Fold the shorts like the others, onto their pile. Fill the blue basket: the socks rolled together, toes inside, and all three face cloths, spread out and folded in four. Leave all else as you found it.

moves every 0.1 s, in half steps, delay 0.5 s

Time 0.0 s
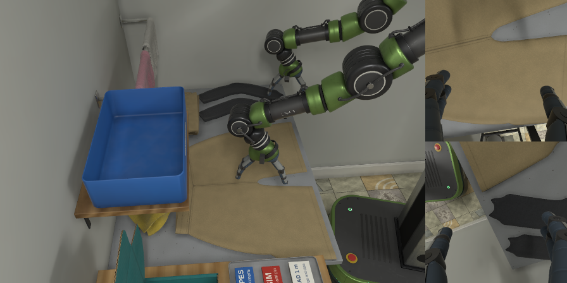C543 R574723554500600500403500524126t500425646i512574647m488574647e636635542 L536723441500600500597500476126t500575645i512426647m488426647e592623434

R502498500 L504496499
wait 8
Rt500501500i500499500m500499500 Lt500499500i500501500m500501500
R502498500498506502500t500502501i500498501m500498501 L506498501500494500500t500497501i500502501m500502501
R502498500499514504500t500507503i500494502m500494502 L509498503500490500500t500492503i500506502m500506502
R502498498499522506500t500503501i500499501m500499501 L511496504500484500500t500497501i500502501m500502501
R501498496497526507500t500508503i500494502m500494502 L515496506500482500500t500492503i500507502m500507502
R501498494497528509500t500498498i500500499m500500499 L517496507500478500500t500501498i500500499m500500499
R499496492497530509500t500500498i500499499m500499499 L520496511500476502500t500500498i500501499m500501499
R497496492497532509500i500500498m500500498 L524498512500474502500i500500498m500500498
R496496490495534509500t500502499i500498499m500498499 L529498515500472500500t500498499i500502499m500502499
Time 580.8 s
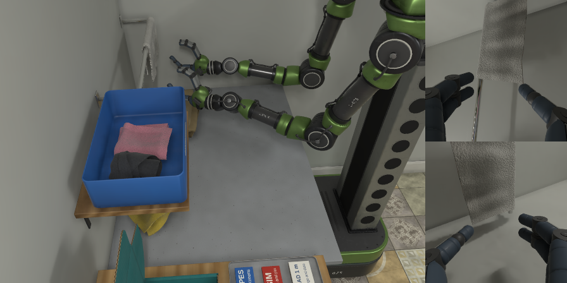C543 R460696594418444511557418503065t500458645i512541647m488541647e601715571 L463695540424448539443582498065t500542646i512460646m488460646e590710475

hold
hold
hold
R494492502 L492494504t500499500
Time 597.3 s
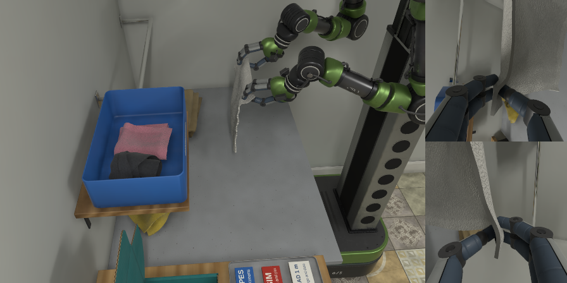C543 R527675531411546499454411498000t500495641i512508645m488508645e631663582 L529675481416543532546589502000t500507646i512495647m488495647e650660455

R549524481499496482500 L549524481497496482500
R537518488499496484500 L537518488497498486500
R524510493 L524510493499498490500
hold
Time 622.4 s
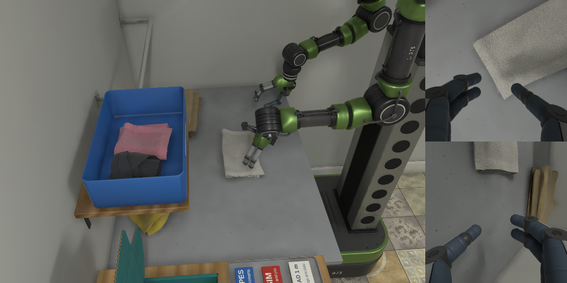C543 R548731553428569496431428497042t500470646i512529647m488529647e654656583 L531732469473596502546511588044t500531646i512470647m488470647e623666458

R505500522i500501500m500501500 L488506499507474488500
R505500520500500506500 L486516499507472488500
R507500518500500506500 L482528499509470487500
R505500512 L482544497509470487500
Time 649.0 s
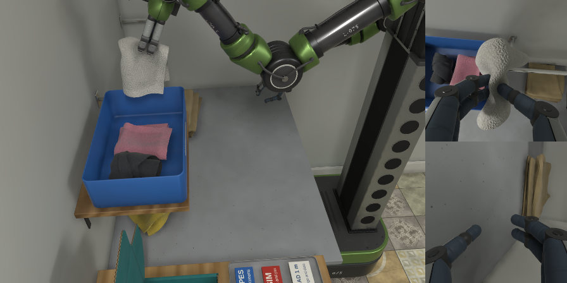C543 R550731561423564497436423497043t500470646i512530647m488530647e662652577 L456612453459591499496500600007t500510642i512487646m488486646e540622445

L502572500499500490500
L502544500500500494500
hold
hold
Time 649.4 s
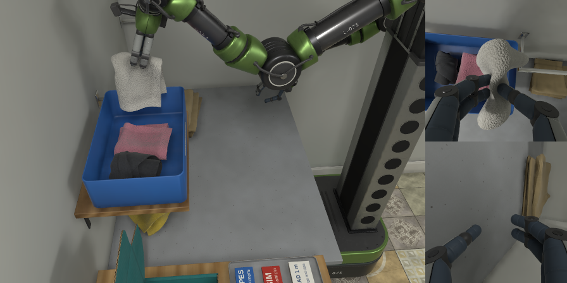C543 R550731561423564497436423497043t500470646i512530647m488530647e662652577 L454621448467594499496500600007t500510642i512487646m488486646e540622443

hold
hold
hold
hold
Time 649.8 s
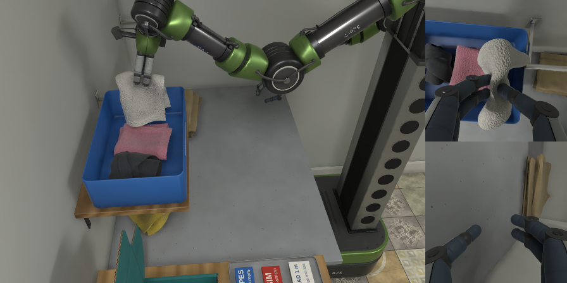C543 R550731561423564497436423497043t500470646i512530647m488530647e662652577 L453632447472596499496500600007t500510642i512487646m488486646e542624444

hold
L504496502
hold
hold
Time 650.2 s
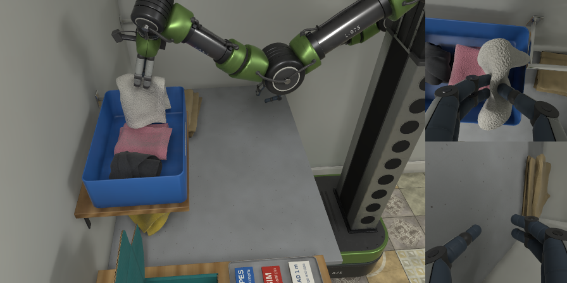C543 R550731562423564497436423497043t500470646i512530647m488530647e662652577 L454632447472596499496500600007t500510642i512487646m488486646e542624444

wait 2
L502506492500500498500
L501514484500500496500
L502526472502500494500
L502532466502500494500
L502536462
L502534462500498496500
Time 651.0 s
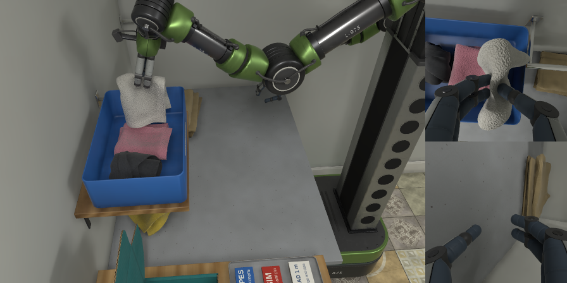C543 R550731562423564497436423497043t500470646i512530647m488530647e662652577 L454632448473596499496500600007t500510642i512487646m488486646e542625444

L502534462500498496500
L502532464500498496500
L502532466500500496500
L502532468500500496500
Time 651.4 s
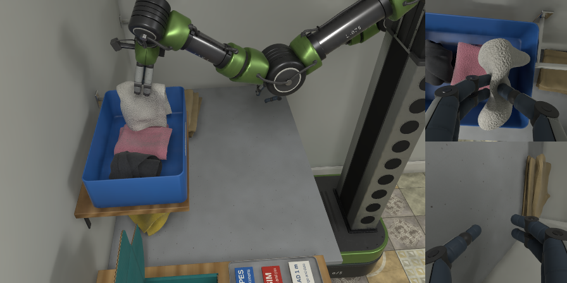C543 R550731561423564497436423497043t500470646i512530647m488530647e662652577 L454637443476597500496499600007t500510642i512487646m488486646e542624441

L502532468500500496500
L502534470500500496500
L502534472500500496500
L500536474500500496500
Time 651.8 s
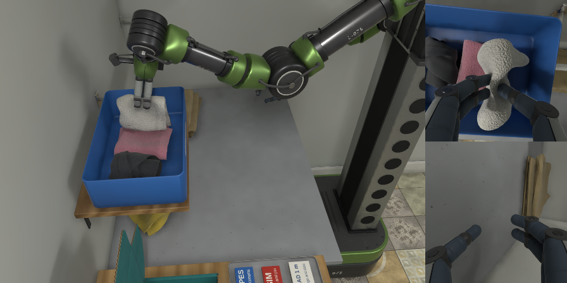C543 R550731561423564497436423497043t500470646i512530647m488530647e662652577 L453643437478598499495500600007t500510642i512487646m488486646e543624439

L501534478500500496500
L501534480
L501532484
L501532486
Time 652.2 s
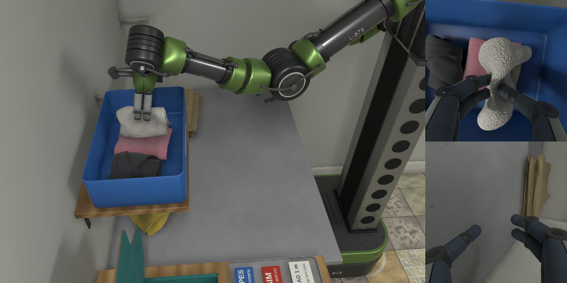C543 R550731561423564497436423497043t500470646i512530647m488530647e662652577 L453649431480598500496500600007t500510642i512487646m488486646e543624436

L501528490
L502524494
hold
hold
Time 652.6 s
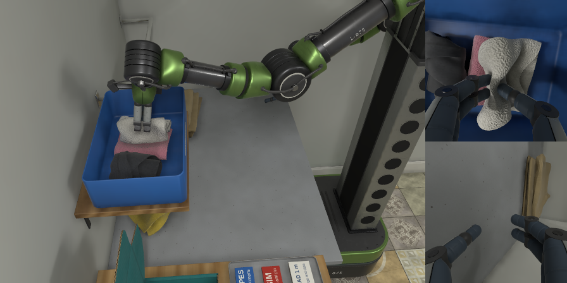C543 R550731561423564497436423497043t500470646i512530647m488530647e662652577 L453655428482598500496500600007t500510642i512487646m488486646e543624435

L502500500
hold
hold
hold
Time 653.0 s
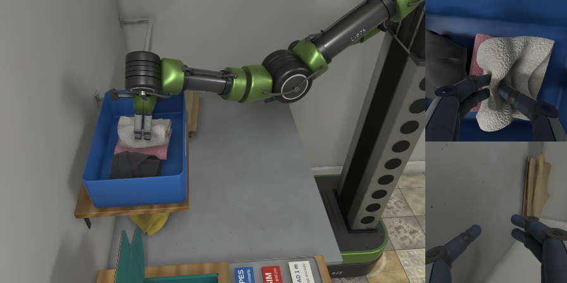C543 R550731561423564497436423497043t500470646i512530647m488530647e662652577 L453659426482598500496500600007t500510642i512487646m488486646e544624434

L502498494
L501498488500500498500
L501496480
L501496480
L501494484
L502494492t500485493i500515494m500516493
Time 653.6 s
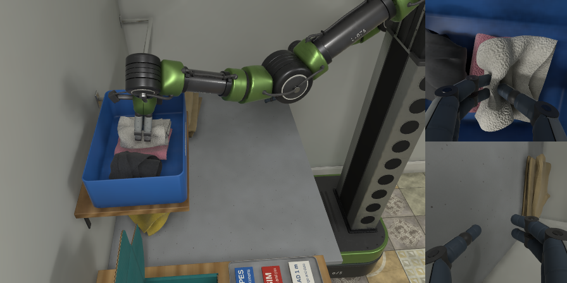C543 R550731561423564497436423497043t500470646i512530647m488530647e662652577 L453659426482598500496500600007t500510642i512487646m488486646e544624434

L502494498t500489495i500512495m500513495
L502494502t500490496i500511496m500512496
Lt500494498i500507497m500508497
L502494502t500504501i500499500m500500499
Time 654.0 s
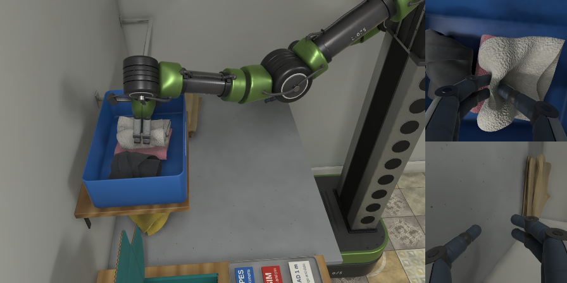C543 R550731561423564497436423497043t500470646i512530647m488530647e662652577 L453659423483599500496500600007t500510642i512487646m488486646e543622432

Lt500510503i500494501m500495500
L502494502t500510503i500494501m500495500
Lt500513502i500490500m500491500
L504494504t500507501i500495500m500495500
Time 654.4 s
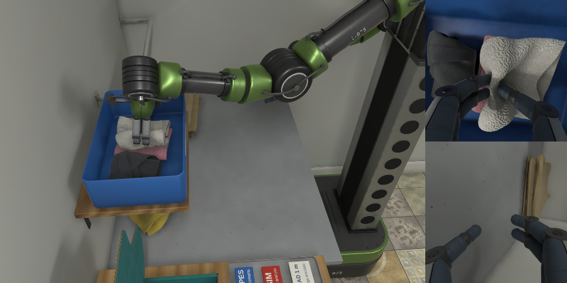C543 R550731561423564497436423497043t500470646i512530647m488530647e662652577 L453658422483599500496500600008t500511643i512486646m488485646e543622432

L504494504t500507500i500493500m500493500
L504492504t500503500i500496500m500496500
L502492502t500505500i500494500m500494500
L502490502t500503500m500496500
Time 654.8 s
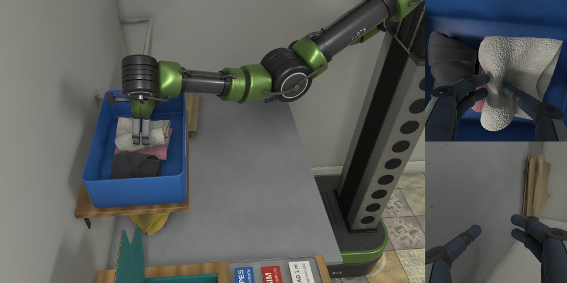C543 R550731561423564497436423497043t500470646i512530647m488530647e662652577 L453658422483599500496500600025t500522646i512480647m488479646e543621432

L502484502t500504500i500496500m500496500
L502478504t500503500i500496500m500497500
L502470504t500503500m500497500
L504462504t500503500i500496500m500497500
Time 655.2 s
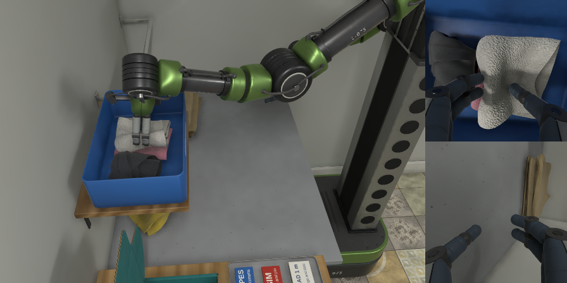C543 R550731561423564497436423497043t500470646i512530647m488530647e662652577 L453657423483599499496500600038t500528646i512473647m488473647e543622432

L506456504t500503500
L506450506500500502500m500497500
L505442512500500506500m500498500
L507434518498500508500t500502500i500499500m500498500
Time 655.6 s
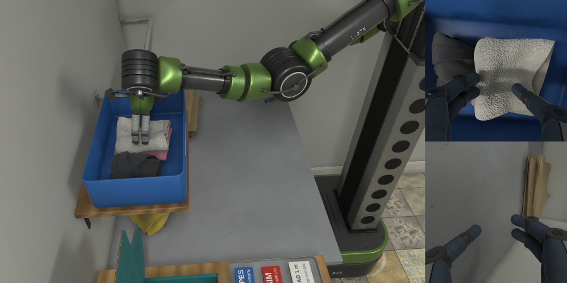C543 R550731561423564497436423497043t500470646i512530647m488530647e662652577 L453654423483599500496500600047t500532646i512468647m488469647e542621432

L508426526499500512500i500499500
L508422530499500514500t500502500i500498500
L508432530499500516500m500499500
L507446524499500514500
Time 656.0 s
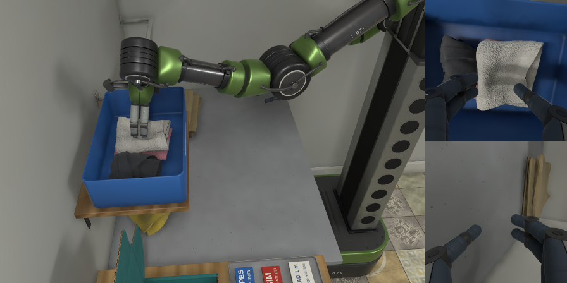C543 R550731561423564497436423497043t500470646i512530647m488530647e662652577 L453647424482598500496500600052t500535646i512466646m488466646e542620432

L505466516
hold
hold
L502498502
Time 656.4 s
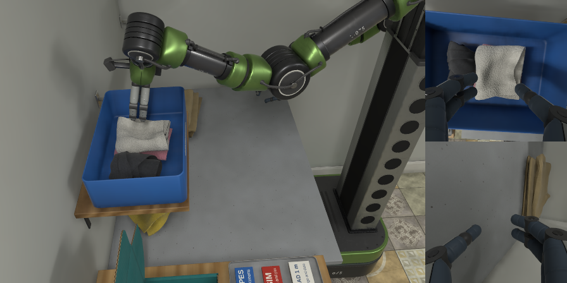C543 R550731561423564497436423497043t500470646i512530647m488530647e662652577 L454635428475597499496500600055t500537646i512465646m488465646e542621434

hold
hold
hold
R502496500 L513492509501500512500
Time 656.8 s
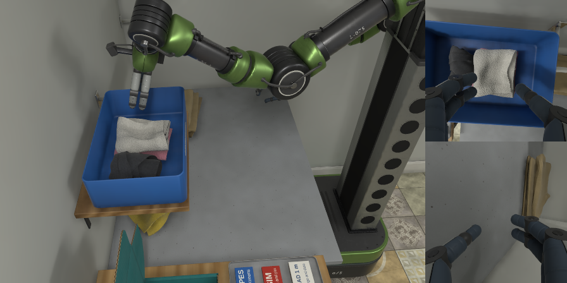C543 R550731561423564497436423497043t500470646i512530647m488530647e662652577 L454631430471596498496500600056t500537646i512464646m488465646e542621435

R500494500 L523486519499500522500
R498490496 L542476533498500534500
R496484494498498500500 L557468545499500542500
R493480490 L567470550499500546500
R493476488498498500500 L571474550499500546500
R493476488498498500500 L565486540492504537500
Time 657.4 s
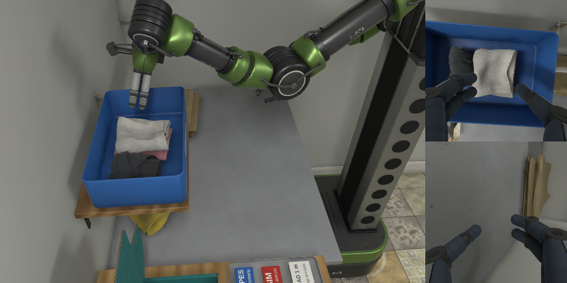C543 R550731561423564497436423497043t500470646i512530647m488530647e662652577 L454631430469595499496500600056t500537646i512464646m488465646e544624435

R493478490 L554494531487508525500t500499500i500501500
R493480490 L543500521481510517500
R493482490 L539502518481510511500
R493482490 L539504518479512511500
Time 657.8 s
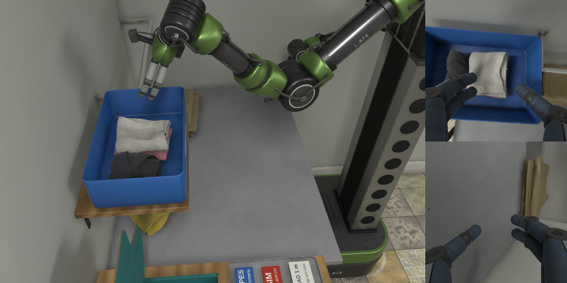C543 R549728560424564496436423497043t500470646i512530647m488530647e662653578 L462626437448585498495500600056t500537646i512464646m488465646e555639439

R495480490498498500500 L541506518479512509500t500499500m500501500
R495480490 L543508517479512511500
R493480490 L545508517479512511500
R493478490 L545512515479512511500
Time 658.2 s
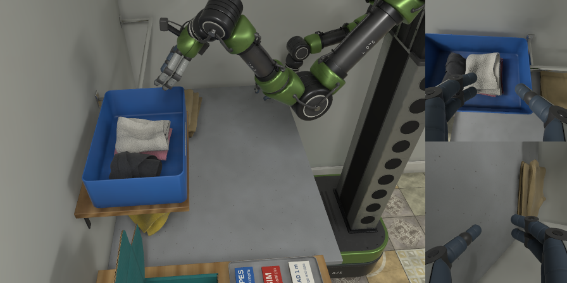C543 R548725559424564495436423497043t500470646i512530647m488530647e661653579 L470625441435576494499507600055t500536646i512465646m488465646e563646443

R493478490500498500500 L545512515477512511500t500499500
R493478490 L543514515477510511500i500501500
R493478490498498500500 L545514515477510511500
R493478488 L543516513479510511500m500501500
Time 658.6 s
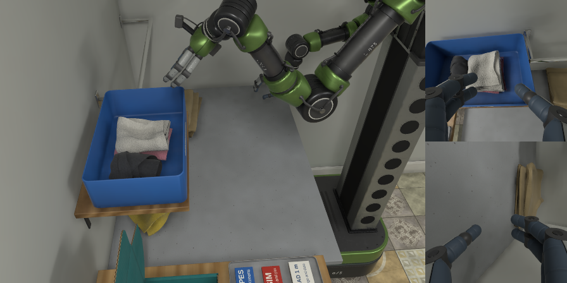C543 R547722557424564494436423497043t500470646i512530647m488530647e660653580 L477626444430571490505519598054t500536646i512465646m488465646e569651446

R493478488 L541516512479512511500
R493478488 L539518512479512511500
R493478490500498500500 L539518510479512511500t500499500
R493478490 L535520508479512511500i500501500m500501500
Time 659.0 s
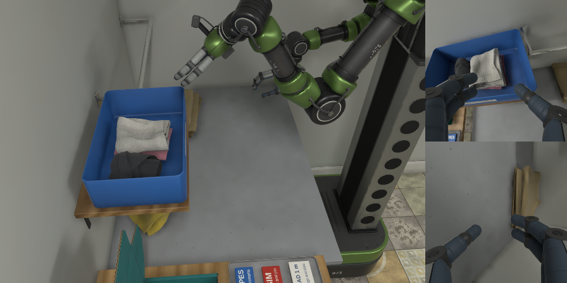C543 R546719555424564493436424497043t500470646i512530647m488530647e659654580 L483628446425565486509531595053t500535646i512465646m488465646e576655449

R493480490498498500500 L530520506479510509500
R493480490 L528520506479510509500
R493478488 L526522506479510509500
R493474486498498500500 L528534504474514504500t500496499i500503500m500503500
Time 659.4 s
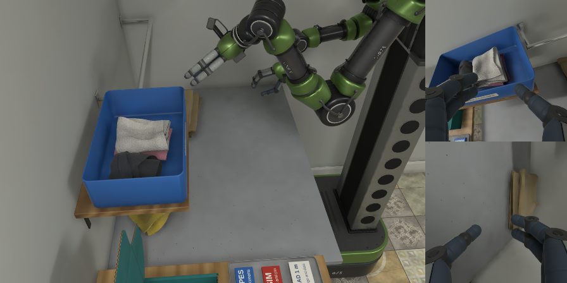C543 R544715553424564492436423497043t500470646i512530647m488530647e658654581 L489631448420558483512543589052t500535646i512466647m488466646e585660452

R491470485 L528550502470516496500t500498500m500502500
R491468485 L528572500465518490500t500496500m500503500
R489470485498498500500 L528590500463516488500t500499500
R491474487 L526608500463516486500i500501500m500501500
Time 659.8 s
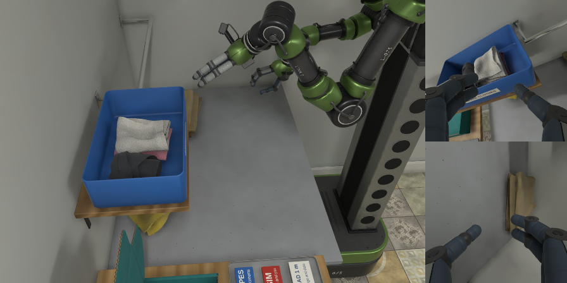C543 R543712552424564491436424497043t500470646i512530647m488530647e656655581 L494634449416551482515554583051t500534646i512466647m488466647e594662454

R493478490498498500500 L526618498463516486500t500499500
R496482492 L524628497463516486500t500501500i500501500m500501500
R498486494 L520632497465516486500t500499500m500501500
L516634497465516488500t500496499i500503499m500503499
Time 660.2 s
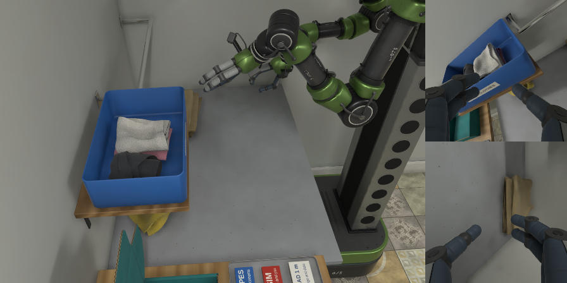C543 R541707549424564490436423497043t500470646i512530647m488530647e654656582 L498643450415549481523567571045t500531646i512469647m488469647e604665456

L510628495469516488500t500499500i500501500m500501500
L500614492475512491500i500501500
L489596489482508495500
R500500500 L481582487486506497500
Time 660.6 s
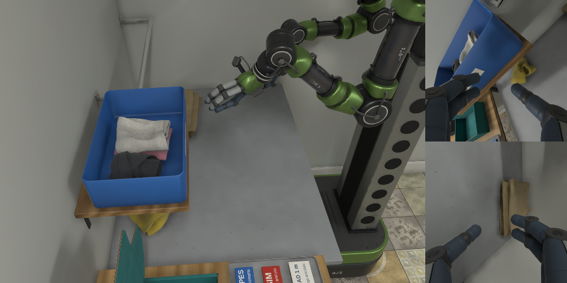C543 R540704548424564489436424497043t500470646i512530647m488530647e652657582 L502662449417551478534578553044t500531645i512469647m488470647e616666458

L477576485488504497500
L467576482490504497500
L457578479490504499500
L448582475490504499500
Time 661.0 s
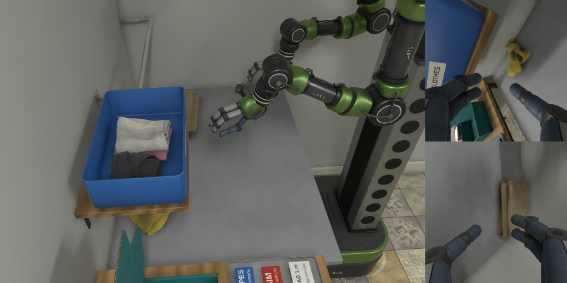C543 R540703547424564489436424497043t500470646i512530647m488530647e652657582 L502682448418552476542583537042t500529645i512471646m488471646e623666458

L446584475490504499500
L446578475492504498500
L446574475492504498500
L446570473492504498500
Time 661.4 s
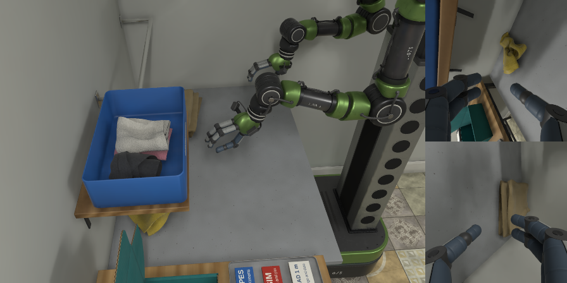C543 R540704547424564489436424497043t500470646i512530647m488530647e652657582 L498695446418552475544585530042t500530645i512471646m488471647e620666458

L446568473492504498500
L446564475490504499500
L453556479490504497500
L467538484
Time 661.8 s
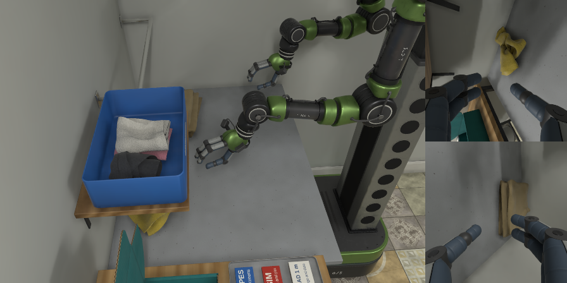C543 R540704547424564489436424497043t500470646i512530647m488530647e652657582 L489709442418551474545586524042t500530645i512471646m488471647e612666458

L483520491496502498500
hold
hold
hold
